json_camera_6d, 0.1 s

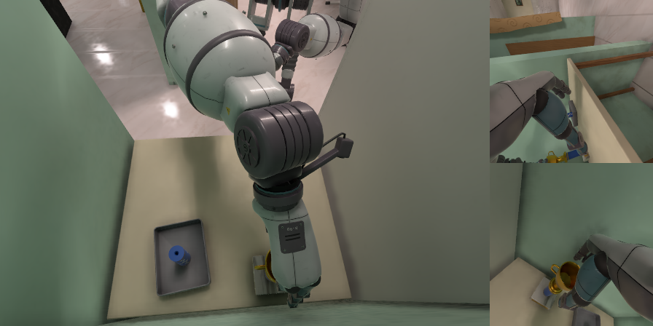R 72 174 449, -2 47 88, 14 87 -47, 66, tips 21 2 153, 21 122 155, 9 55 86. L 40 -174 815, 3 100 2, 100 -4 3, 119, tips 22 12 152, 30 -128 154, 6 -128 154. Base. Camera 723, 2 -47 -88
{"right": {"position": [0.072, 0.174, 0.449], "rotation": [0.990, -0.116, 0.082, 0.141, 0.874, -0.466], "gripper": 0.066, "thumb": [0.021, 0.002, 0.153], "index": [0.021, 0.122, 0.155], "middle": [0.009, 0.055, 0.086]}, "left": {"position": [0.040, -0.174, 0.815], "rotation": [-0.031, -0.018, 0.999, 0.999, -0.036, 0.031], "gripper": 0.119, "thumb": [0.022, 0.012, 0.152], "index": [0.030, -0.128, 0.154], "middle": [0.006, -0.128, 0.154]}, "base": [0.000, 0.000, 0.000]}

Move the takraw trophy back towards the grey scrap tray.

{"right": {"position": [0.073, 0.137, 0.421], "rotation": [0.990, -0.113, 0.087, 0.142, 0.856, -0.497], "gripper": 0.068, "thumb": [0.022, -0.001, 0.153], "index": [0.021, 0.124, 0.154], "middle": [0.009, 0.055, 0.092]}, "left": {"position": [0.040, -0.174, 0.815], "rotation": [-0.031, -0.017, 0.999, 0.999, -0.036, 0.031], "gripper": 0.119, "thumb": [0.022, 0.012, 0.153], "index": [0.030, -0.129, 0.154], "middle": [0.005, -0.129, 0.154]}, "base": [0.000, 0.000, -0.001]}
